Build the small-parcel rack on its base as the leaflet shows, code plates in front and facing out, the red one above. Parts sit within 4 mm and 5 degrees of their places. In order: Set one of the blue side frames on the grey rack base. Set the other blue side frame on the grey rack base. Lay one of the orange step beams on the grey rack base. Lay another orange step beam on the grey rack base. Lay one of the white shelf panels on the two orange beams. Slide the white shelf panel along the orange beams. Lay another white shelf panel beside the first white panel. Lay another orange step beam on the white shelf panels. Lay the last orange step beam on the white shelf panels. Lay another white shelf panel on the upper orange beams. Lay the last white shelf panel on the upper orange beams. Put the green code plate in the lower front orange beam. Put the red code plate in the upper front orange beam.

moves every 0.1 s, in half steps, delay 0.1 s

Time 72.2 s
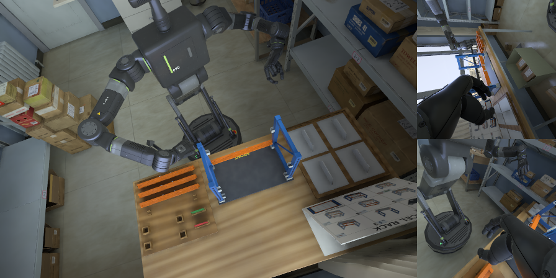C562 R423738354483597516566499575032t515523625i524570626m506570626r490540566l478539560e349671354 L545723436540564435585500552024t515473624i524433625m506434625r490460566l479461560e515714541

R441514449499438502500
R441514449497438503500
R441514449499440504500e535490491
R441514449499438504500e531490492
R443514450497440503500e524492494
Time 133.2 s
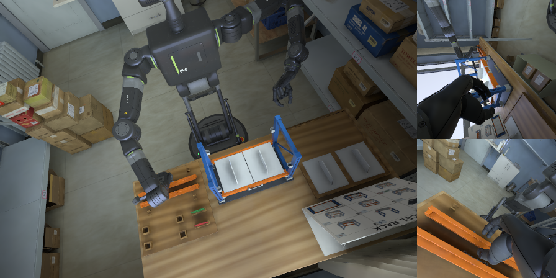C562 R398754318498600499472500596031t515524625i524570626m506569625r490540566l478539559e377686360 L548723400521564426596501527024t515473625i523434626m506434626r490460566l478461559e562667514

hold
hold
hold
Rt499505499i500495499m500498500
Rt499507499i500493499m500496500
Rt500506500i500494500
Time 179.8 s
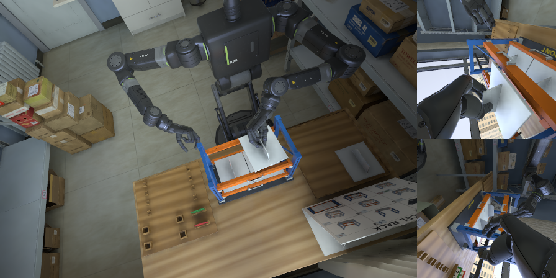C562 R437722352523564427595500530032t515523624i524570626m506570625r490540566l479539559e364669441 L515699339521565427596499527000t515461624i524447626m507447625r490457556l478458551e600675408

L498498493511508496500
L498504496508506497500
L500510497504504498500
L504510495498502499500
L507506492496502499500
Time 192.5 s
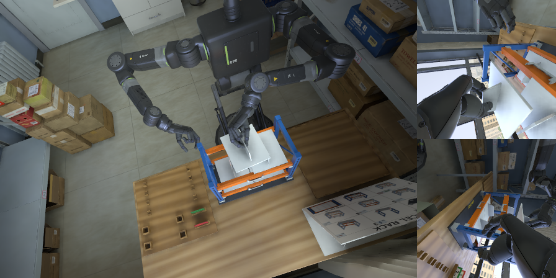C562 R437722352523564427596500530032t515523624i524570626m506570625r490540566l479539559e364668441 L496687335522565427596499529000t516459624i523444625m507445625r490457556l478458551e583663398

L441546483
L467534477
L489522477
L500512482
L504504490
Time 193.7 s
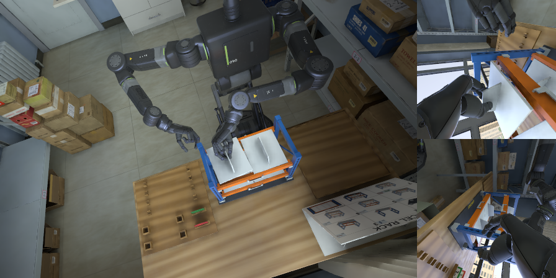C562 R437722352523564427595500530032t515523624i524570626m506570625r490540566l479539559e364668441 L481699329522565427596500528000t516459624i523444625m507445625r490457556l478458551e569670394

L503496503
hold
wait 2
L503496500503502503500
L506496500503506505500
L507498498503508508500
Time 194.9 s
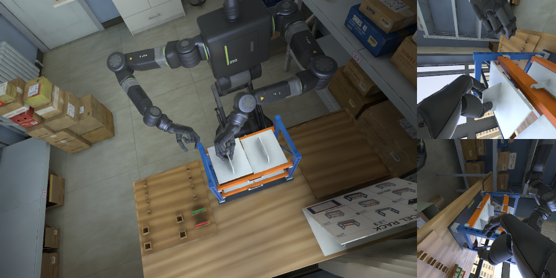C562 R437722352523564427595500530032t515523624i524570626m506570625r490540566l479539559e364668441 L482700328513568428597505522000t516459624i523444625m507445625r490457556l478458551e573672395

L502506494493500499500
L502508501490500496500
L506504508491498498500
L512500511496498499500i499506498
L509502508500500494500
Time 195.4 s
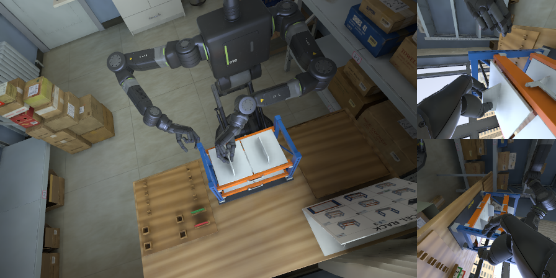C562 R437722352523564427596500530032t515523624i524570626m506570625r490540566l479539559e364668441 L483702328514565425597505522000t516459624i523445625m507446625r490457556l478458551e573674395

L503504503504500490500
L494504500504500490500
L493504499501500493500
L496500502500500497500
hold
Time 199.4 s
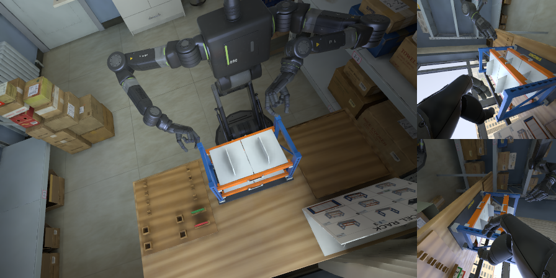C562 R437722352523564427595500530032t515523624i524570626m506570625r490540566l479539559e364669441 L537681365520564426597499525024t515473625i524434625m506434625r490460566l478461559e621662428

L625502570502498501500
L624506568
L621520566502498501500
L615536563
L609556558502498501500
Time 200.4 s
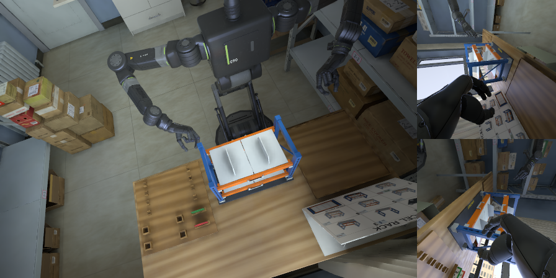C562 R437722353523564427596500530032t515523624i524570626m506570625r490540566l479539559e364669441 L592704396521565427596500528024t515473625i524434625m506434625r490460566l478461559e627664508

L578582542
L566570534
L545546524
L529530515
L516514506
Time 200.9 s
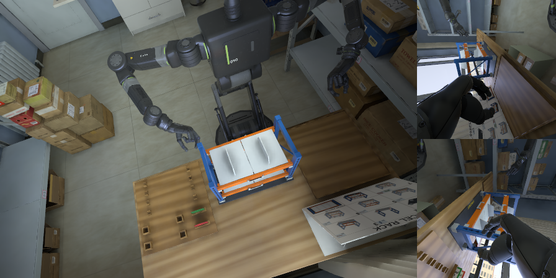C562 R437722353523564427595500530032t515523624i524570626m506570625r490540566l479539559e364669441 L609721406521564426596501528024t515473625i524434625m506434625r490460566l478461559e622666518

hold
hold
hold
L498500499500498500500
hold
B499496501
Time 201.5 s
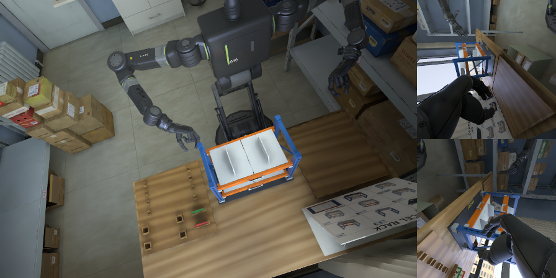C562 R437722353523564427595500530032t515523624i524570626m506570625r490540566l479539559e364669441 L610722406522564427596500529024t515473625i524434625m506434625r490460566l478461559e621667519

B497489504
B495481506
B493472509
B491465511
B490458513
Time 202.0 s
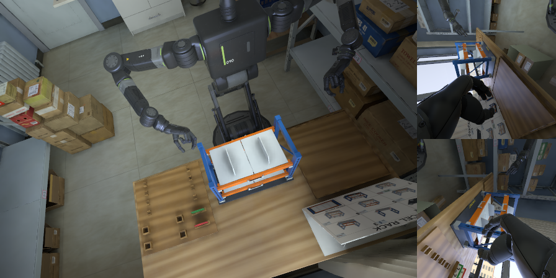C562 R432722351524564427595500531032t515523624i524570626m506570625r490540566l479539559e357669438 L604723408523564427595501531024t515473625i524434625m506434625r490460566l478461559e612667521

B488452515
B487447517
L498498496 B486444518
B485439519
B485437520
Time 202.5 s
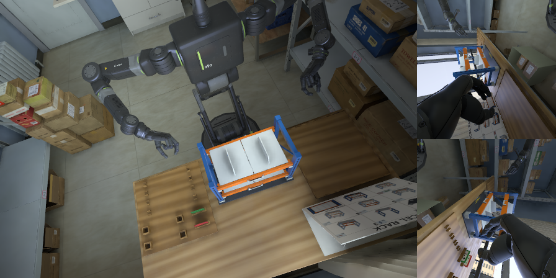C562 R411722346528564429593500537032t515523624i524570626m506570625r490540566l479539559e331669428 L579723412527564429593500536024t515473625i524434625m506434625r490460566l478461559e581667526

B485436521
B484435521
B484435520
B485437520
B485439520
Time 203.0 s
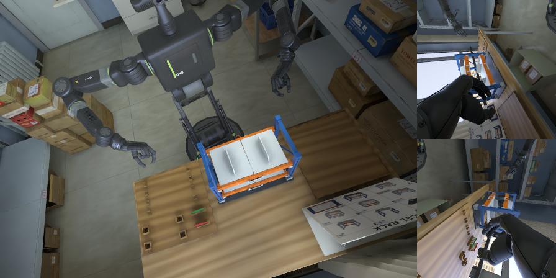C562 R384722336534564431590500544032t515523624i524570626m506570625r490540566l479539559e298669412 L546722415533564431590500543024t515473625i524434625m506434625r490460566l478461559e541667529

B486443518
B487447517
B489454515
B490460513
B492466510
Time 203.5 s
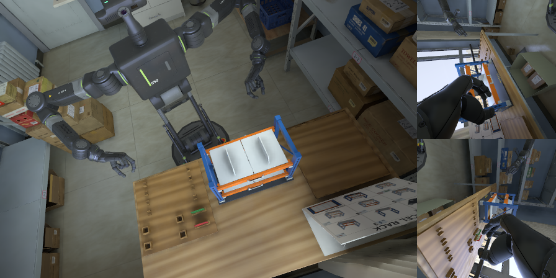C562 R361722326539564434587499550032t515523624i524570626m506570625r490540566l479539559e271669396 L518722416538564433587500549024t515473625i524434625m506434625r490460566l478461559e505667529

B493473508
B495482506
B497489504
hold
hold
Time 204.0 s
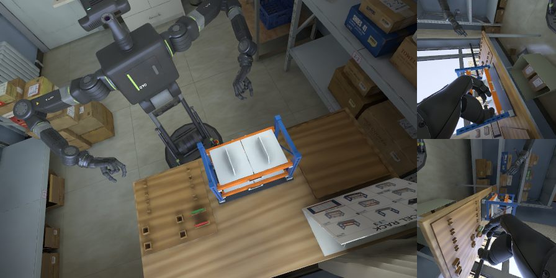C562 R352722322540564435585499552032t515523624i524570626m506570625r490540566l479539559e260668389 L506722416540564434586500552024t515473625i524434625m506434625r490460566l478461559e490667529

hold
hold
hold
hold
Rt500498501i499504501m500498499
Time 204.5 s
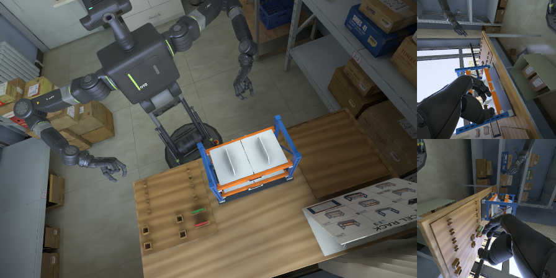C562 R352722322540564435585500552032t515523624i524570626m506570625r490540566l479539559e260669389 L507723416539564434586500552024t515473625i524434625m506434625r490460566l478461559e490667529

Rt500488502i498514502m499486490
Rt500476501i496526501m499476472
Rt500471498i495529497m500478462
Rt500477497i494519496m501490466
Rm501498482
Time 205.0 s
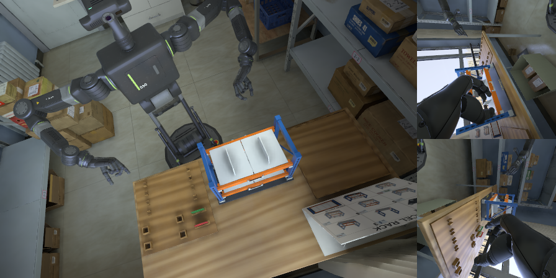C562 R352722322540564435585500552056t515500626i520597627m505545596r490540566l479539559e260669389 L506722416539564434586500552024t515473625i524434625m506434625r490460566l478461559e490667529

Rm500499492
Rm500500495
hold
hold
hold
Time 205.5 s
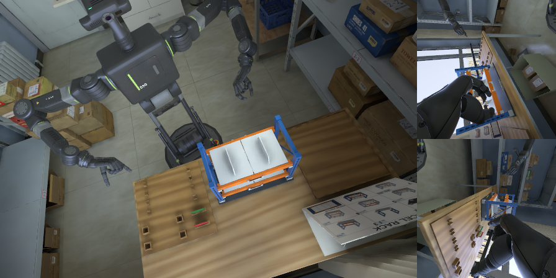C562 R352722322540564435585500552071t515488623i516605624m506543574r490540566l479539559e260669389 L506722416539564434586500552024t515473625i524434625m506434625r490460566l478461559e490667529

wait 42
R514496493t500504501i499499500
R529494488500502500500t500511502i499494502
R553488480500504500500i499489501
R573484471498506499500t500507501i500491501
R594478463497508500500t500504500i500496500
R611474459498508499500t500503500i500496500
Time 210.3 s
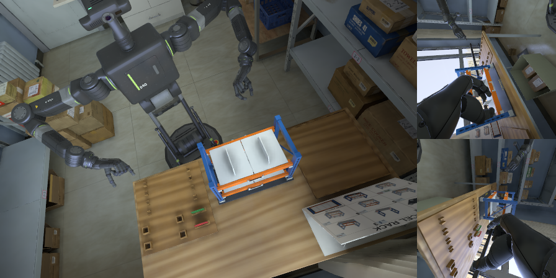C562 R361720318539564433586500550055t515498625i515594626m506543574r490540566l479539559e263667379 L506722416539564434586500552024t515473625i524434625m506434625r490460566l478461559e490667529

R622474455497508497500t500503500
R626478454497510497500i500498500
R623492454497512497500t500501500
R622510452497512497500t500501500i500499500
R617536454496510499500t500506500i500494500m500500498r500500499l500501499
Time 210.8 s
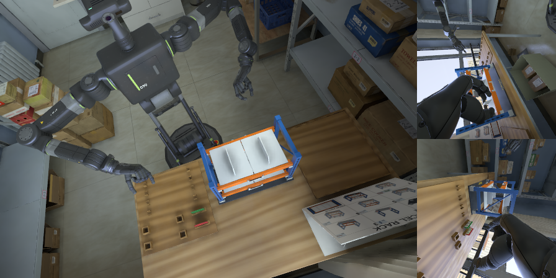C562 R391715307534562429590500544050t515502625i515591626m506543574r490540566l479539559e281670352 L506722416539564434586500552024t515473625i524434625m506434625r490460566l478461559e489667529

R613552456496510499500t500500499i500500499m500501500r500500501l500501500
R609566457496510499500t500499500i500502500m500500501r500500501
R608574456496512499500m500500501l500500501e614570461
R602576459496510499500
R594574463497510500500
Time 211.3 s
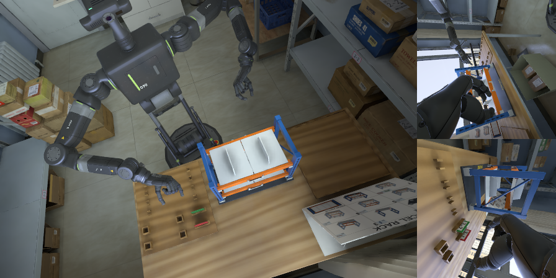C562 R420728296529560425593500536049t515503624i515591626m506544574r490540566l479540560e309684336 L507723416539564435586500552024t515473625i524434625m506434625r490460566l478461559e489667529

R575566470497508500500
R555554477497506500500
R530540484
R514524491
R501512496
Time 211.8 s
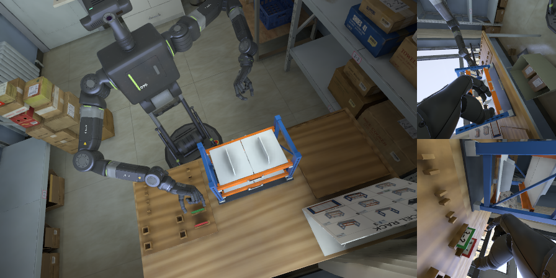C562 R438744289525558423595500530049t515503625i515591626m506544574r490540566l478539560e330697334 L507723416539565435586500552024t515473625i524434625m506434625r490460566l478461559e489667529

hold
hold
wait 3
R496498499
hold
R496498499
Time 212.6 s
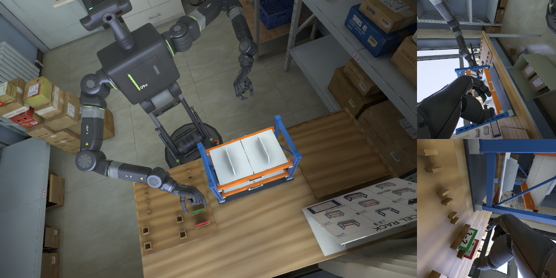C562 R439745289524558422595500530049t515503625i515591626m506544574r490540566l478539560e330698335 L507723416539564434586500552024t515473625i524434625m506434625r490460566l478461559e489667529

hold
hold
hold
R497510497498502499500
R495522496
R496534499
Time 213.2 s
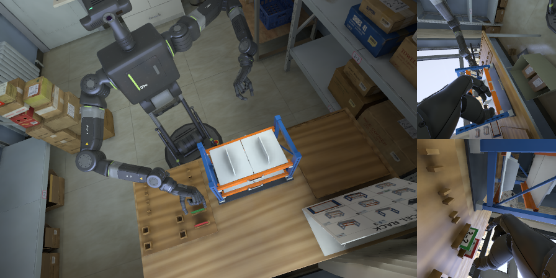C562 R438746288524558422596500529049t515503625i515591626m506544574r490540566l478539560e330698335 L507723416539564434586500552024t515473625i524434625m506434625r490460566l478461559e489667529

R497534497
R498532499
R497522497
hold
hold
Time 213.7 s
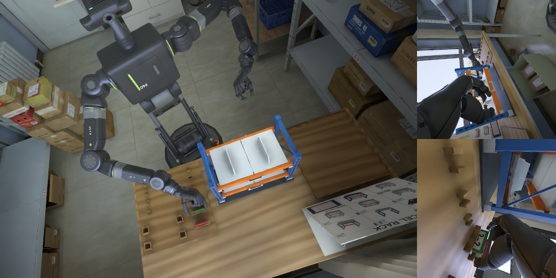C562 R438754288524558422596500529049t515503625i515591626m506544574r490540566l478539560e331703337 L507723416539564434586500552024t515473625i524434625m506434625r490460566l478461559e489667529

R500498500
hold
hold
Rt500504500i500496500
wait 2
Rt500503500i500496500
Rt500503500
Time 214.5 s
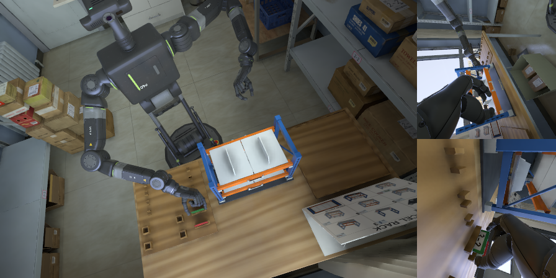C562 R438754288524557422596500529044t515506625i515587626m506544574r490540566l478539560e331704337 L507723416539564434586500552024t515473625i524434625m506434625r490460566l478461559e489667529

Rt500503500i500496500
Rt500503500i500496500
Rt500503500i500496500
Rt500499500i500500499
Rt501501500i501498500m500500499r500500498l501500499
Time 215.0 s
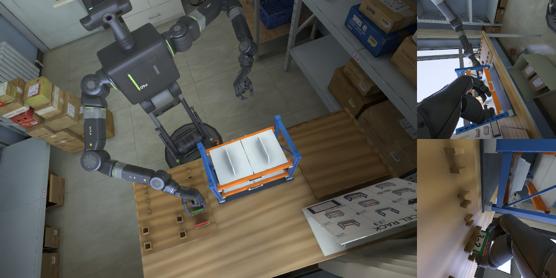C562 R438754288524557422596500529038t515510625i515582626m506544574r490540566l478539560e331704337 L507723416539564434586500552024t515473625i524434625m506434625r490460566l478461559e489667529

Rm500500497r500500497l501500498
R498494499t500503500i500497500l500500498
R498484499t500502500m500500498r500500498l500500498
R496472499
R496462505t500503500m500500499
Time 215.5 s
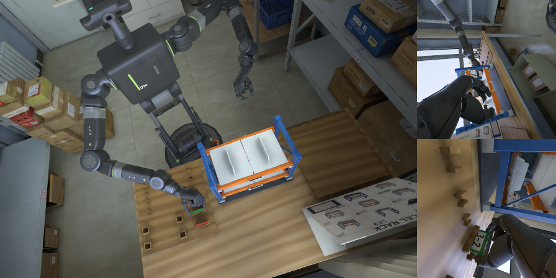C562 R438752288524557422596500529038t515509625i515582625m506544571r490540563l479540557e331703337 L507723416539564434586500552024t515473625i524434625m506434625r490460566l478461559e489667529

R497456513
R496454531
R494460556
R491468580
R491480598
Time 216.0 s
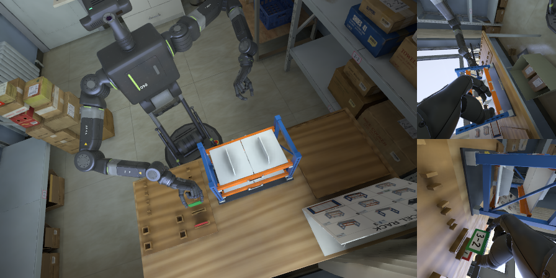C562 R437742297524557422596500529038t515510625i515582625m506544571r490540563l479540557e327700336 L507723416539564434586500552024t515473625i524434625m506434625r490460566l478461559e489667529

R490486611
R491490617e493530517
R489490618e500530516
R491490617e508534518
R496492614e523538520
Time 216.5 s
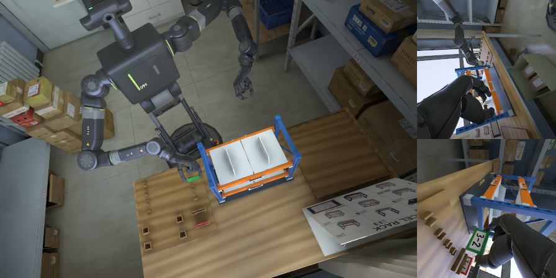C562 R435739326524557422596500529038t515510625i515582625m506544571r490540563l479539557e324707340 L507723416539564434586500552024t515473625i524434625m506434625r490460566l478461559e489667529

R508490606e539540519
R527494590e561540519
R553494576e584536520
R578496560e602528520
R596498545e612518524
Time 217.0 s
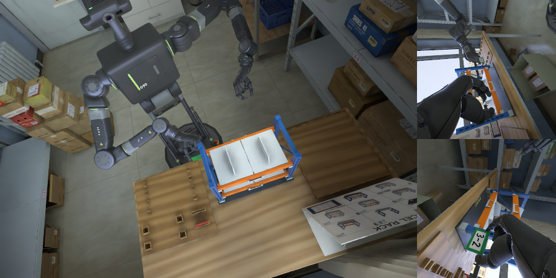C562 R443737350524557422596500529038t515510625i515582625m506544571r490540563l479540557e336717345 L507722416539564434586500552024t515473625i524434625m506434625r490460566l478461559e489667529

R610496535e617510528
R613492532e615500532
R613488532e613494535
R611484531e609486540
R605482523e597478538
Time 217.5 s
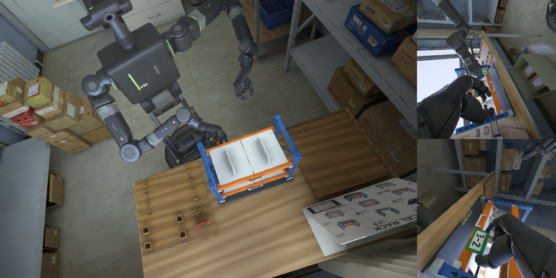C562 R471735359523557422596500529038t515510625i515582625m506544571r490540563l479540557e366718352 L507723416539564434586500552024t515473625i524434625m506434625r490460566l478461559e490667529

R594484514e585460524
R574488501e567448506
R552494487e543446493
R530498481e525458490
R514500481e511470488
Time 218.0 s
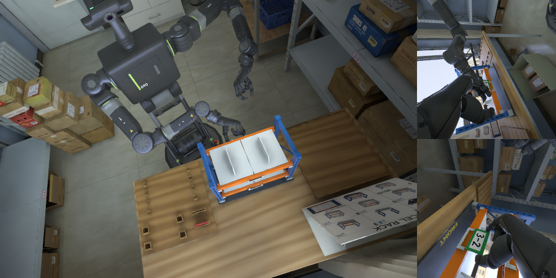C562 R491733360523557421596501529038t515510625i515582625m506544571r490540563l479540557e385709357 L507723416539564434586500552024t515473625i524434625m506434625r490460566l478461559e490667529

R505502486t499503500i501497500e505484491
Re501492496
hold
hold
hold
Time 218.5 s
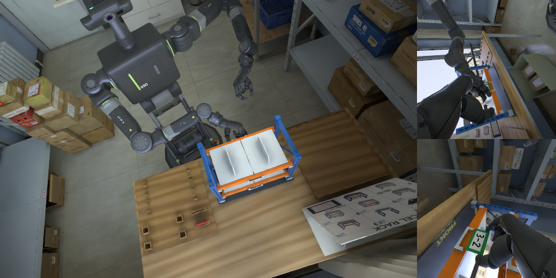C562 R492733358524557422596500529038t514510625i516582625m506544571r490540563l479539557e387704355 L507723416539564434586500552024t515473625i524434625m506434625r490460566l478461559e489667529

R501502490501500498500
R502504483
R502508483
R501508490
R500510494
R498510499
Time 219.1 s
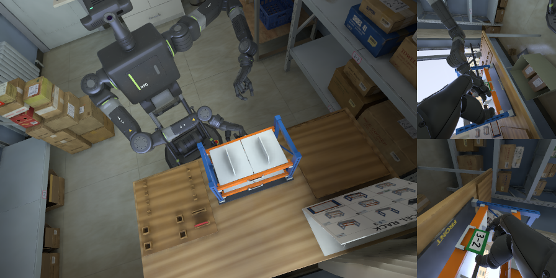C562 R493735356524558422596499529038t514510625i516582625m506544571r490540563l479540557e386705355 L507723416539564434586500552024t515473625i524434625m506434625r490460566l478461559e490667529

R497508500t501502500
hold
hold
hold
R498504499498502499500
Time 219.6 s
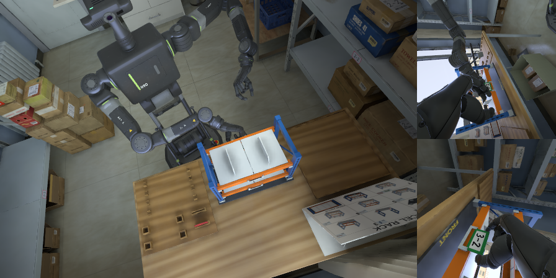C562 R493737356524558422596499529038t515510625i516582625m506544571r490540563l479540557e386706355 L507723416539564434586500552024t515473625i524434625m506434625r490460566l478461559e490667529

R498512499
R500516500498502499500
R500514500
hold
hold
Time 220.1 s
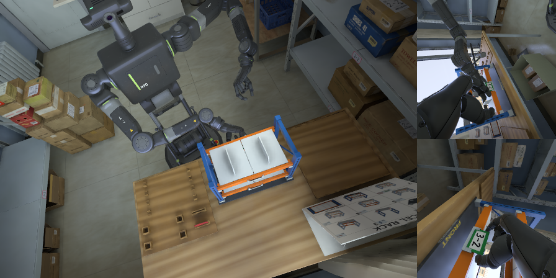C562 R493739356524557421596499528038t515509625i516582625m506544571r490540563l479539557e386707356 L507723416539564434586500552024t515473625i524434625m506434625r490460566l478461559e490667529

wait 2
Ri500498500
Rt500501500i500499500
Rt500499500i500501500
Rt500498500
Rt500498500i500502500
Rt500497500i500503500
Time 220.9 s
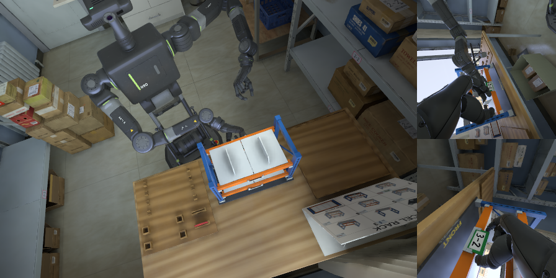C562 R493740356524557421596499528040t515508625i516583625m506544571r490540563l479540557e386708356 L507723416539564434586500552024t515473625i524434625m506434625r490460566l478461559e490667529

Rt500495500i500507500m500500501r500500501l500500501
Rt500496500m500500502r500500502l500500502
Rm500500503r500500502
Rr500500502
hold
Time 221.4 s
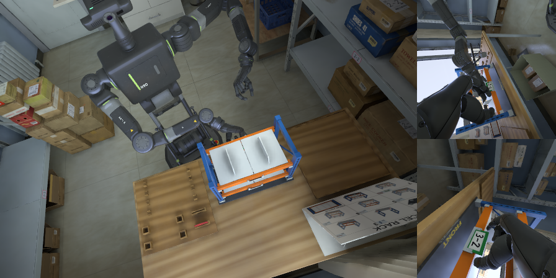C562 R493740356524557421596499528049t515503625i516590625m506544573r490540565l478539559e386708356 L507723416539564434586500552024t515473625i524434625m506434625r490460566l478461559e490667529

Rm500500501l500500501
R497498500
R496496505
R494496510
R490492518
R483490525
R468488525
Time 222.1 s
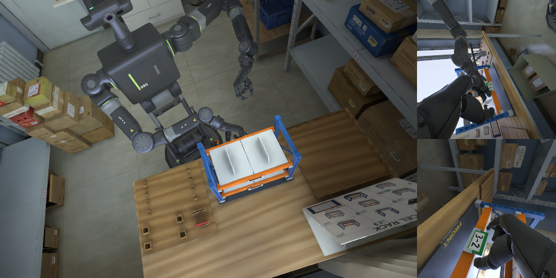C562 R492739358524557421596499528049t515503625i516590625m506544574r490540566l478539560e386708357 L507723416539564434586500552024t515473625i524434625m506434625r490460566l478461559e490667529

R449490519e475506483
R424492502e452506466
R403494486
R385496471
R374498461499500502500
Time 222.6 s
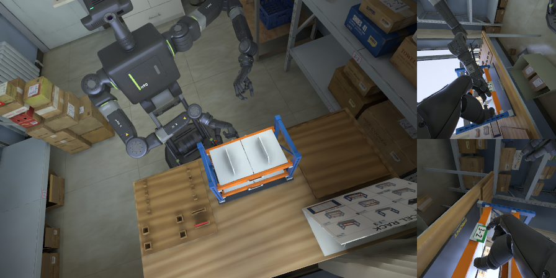C562 R477737361524557421596499528049t515503625i516590625m506544574r490540566l478539560e376710351 L507723416539564434586500552024t515473625i524434625m506434625r490460566l478461559e490667529

R368500456e381496454
R368500456e374486459
R368498456e369480467
R372500454e365476478
R387502446
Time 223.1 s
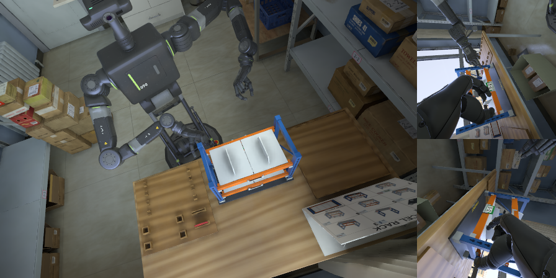C562 R445737352524556421596499529049t515503625i516590625m506544574r490540566l478539560e344709340 L507723416539564434586500552024t515473625i524434625m506434625r490460566l478461559e489667529

R408502435
R444502419
R474504403502500501500
R505506385
R524508372e505462483
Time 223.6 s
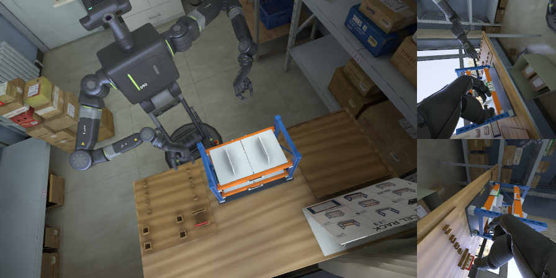C562 R426737334524556421596499529049t515503625i516590625m506544574r490540566l478539560e318700338 L507722416539564434586500552024t515473625i524434625m506434625r490460566l478461559e489667529

R535508369
R540506367
R540506367500498500500
R538506371
R536510380
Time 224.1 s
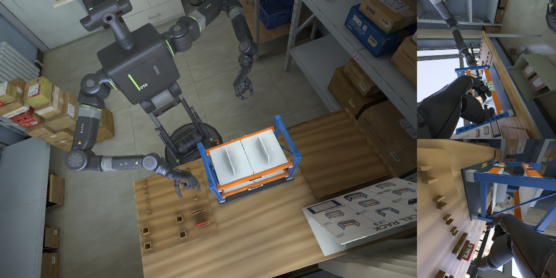C562 R434740301524557421596500529049t515503625i516590625m506544574r490540566l478539560e324692333 L507723416539564434586500552024t515473625i524434625m506434625r490460566l478461559e489667529

R533512390
R524516412
R518516434
R510514461
R505510483
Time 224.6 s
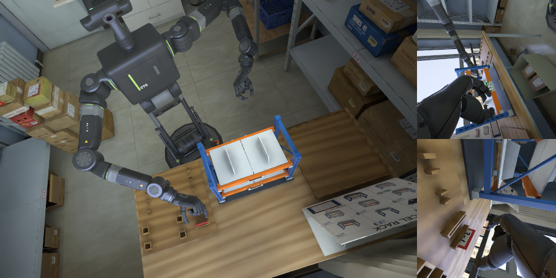C562 R441743276524557421596500529049t515503625i516590625m506544574r490540566l478539560e338687330 L507723416539565435586500552024t515473625i524434625m506434625r490460566l478461559e489667529

R500506494
hold
hold
hold
hold
R500510500
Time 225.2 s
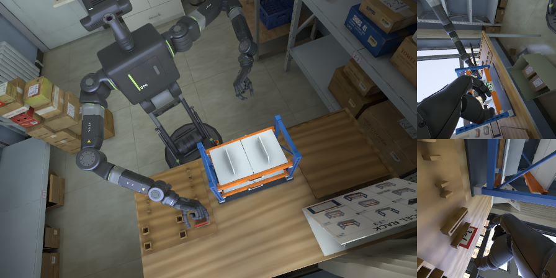C562 R442745274524557421596500530049t515503625i516590625m506544574r490540566l478539560e341687330 L507723416539564434586500552024t515473625i524434625m506434625r490460566l478461559e489667529

R500522500502500501500
R500534503
R499536502
R497532500
R497522500
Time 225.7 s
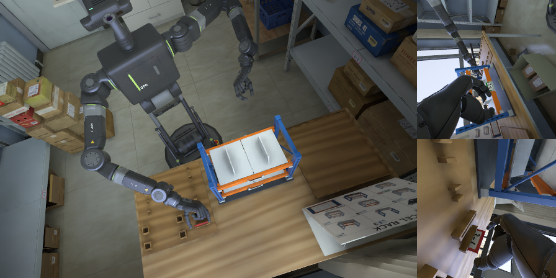C562 R442752274524558422596500530049t515503625i516590625m506544574r490540566l478539560e343691332 L507723416539564434586500552024t515473625i524434625m506434625r490460566l478461559e489667529

R500510500
hold
R498498499
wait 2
Rt500504500i499495500
hold
